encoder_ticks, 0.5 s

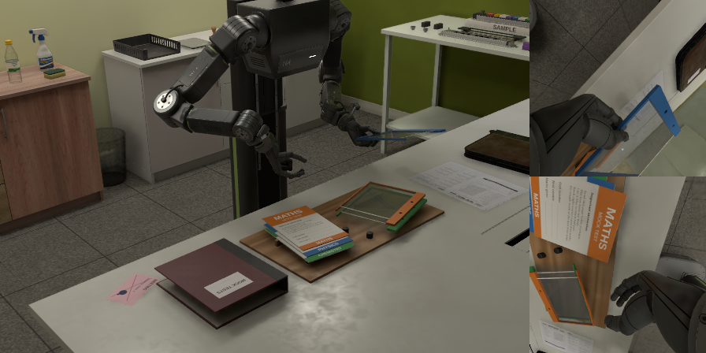R joints -24 48 9 121 -105 62 -44, 400 -260 135, 56 80 -21, -12 -17 -98, 22, tips 13 22 104, 20 57 105, 5 56 106, -8 34 55, -18 33 50. L joints -33 26 -37 124 -70 -47 -104, 339 148 105, 96 -2 29, -29 -8 95, 1, tips 14 -33 105, 18 -46 106, 6 -45 104, -10 -43 101, -21 -41 91. Torso joints 752. Base. Camera 1727 -1510 920, -70 59 -41, 65 76 -3
1780,2599,2152,3424,855,2756,1545,22,13,22,104,20,57,105,5,56,106,-8,34,55,-18,33,50,1677,2349,1629,3458,1246,1516,866,1,14,-33,105,18,-46,106,6,-45,104,-10,-43,101,-21,-41,91,752,0,0,2048

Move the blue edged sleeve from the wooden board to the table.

1791,2600,2143,3418,853,2758,1548,22,13,22,104,20,57,105,5,57,106,-8,34,56,-18,33,50,1682,2349,1630,3455,1252,1518,863,0,16,-74,76,15,-17,88,4,-37,101,-10,-41,101,-21,-40,91,752,-70,-16,2051
